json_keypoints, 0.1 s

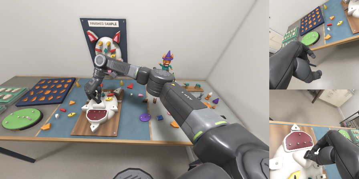R 517 41 125, 1 0 -100, -47 88 -1, 0, tips 15 37 125, 17 52 126, 6 44 74, -10 40 66, -21 39 60. L 272 419 225, 0 0 -100, -100 0 0, 24, tips 15 -20 124, 15 -74 125, 6 -44 74, -10 -40 66, -21 -39 59. Base. Camera 87 -28 552, 69 -27 -67, -35 -94 1
{"right": {"points": [515.9, 41.1, 245.2, 521.3, 31.9, 125.2, 511.9, 49.6, 125.1], "thumb": [15.2, 37.5, 125.5], "index": [16.5, 52.0, 125.6], "middle": [5.9, 43.6, 73.9], "ring": [-9.7, 39.9, 65.8], "little": [-21.1, 39.1, 59.6]}, "left": {"points": [271.5, 418.9, 345.1, 249.5, 418.8, 225.1, 293.9, 418.7, 225.2], "thumb": [14.9, -19.5, 124.2], "index": [15.2, -74.3, 125.1], "middle": [6.3, -43.7, 74.3], "ring": [-10.0, -40.0, 66.0], "little": [-21.4, -39.1, 59.4]}, "base": [0.0, 0.0, 0.000]}

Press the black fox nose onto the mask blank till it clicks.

{"right": {"points": [514.9, 42.1, 226.4, 519.8, 32.7, 106.4, 510.3, 50.3, 106.3], "thumb": [15.2, 46.5, 122.5], "index": [17.5, 44.0, 123.6], "middle": [5.9, 43.6, 72.9], "ring": [-9.7, 40.9, 64.8], "little": [-21.1, 39.1, 58.6]}, "left": {"points": [272.1, 419.4, 344.9, 249.9, 419.1, 224.9, 294.3, 419.1, 224.9], "thumb": [14.6, -19.5, 124.2], "index": [15.6, -74.1, 125.2], "middle": [6.3, -43.7, 75.0], "ring": [-10.0, -40.0, 65.3], "little": [-20.7, -38.6, 59.5]}, "base": [0.2, 0.1, 0.000]}
